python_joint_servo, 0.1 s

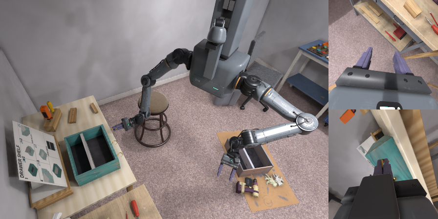R joints 22 42 -90 58 71 -34 -172, 511 -495 944, 88 -46 -8, 11 36 -93, 7. L joints 82 79 -109 130 -39 -50 -48, 451 362 1116, 63 13 -77, 21 -98 0, 60. Torso joints 784. Base. Camera 1126 345 2222, -58 -37 -72, -58 81 5
right.servo_j([0.392, 0.738, -1.578, 1.006, 1.244, -0.589, -3.006])
right.gripper.move(0.007)
left.servo_j([1.423, 1.383, -1.894, 2.264, -0.689, -0.868, -0.842])
left.gripper.move(0.060)
torso.move(0.784)
base.move(0.000, 0.000, 0.000)

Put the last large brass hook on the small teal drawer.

right.servo_j([0.546, 0.676, -1.929, 0.889, 1.287, -0.784, -3.009])
right.gripper.move(0.000)
left.servo_j([1.422, 1.383, -1.895, 2.263, -0.685, -0.867, -0.845])
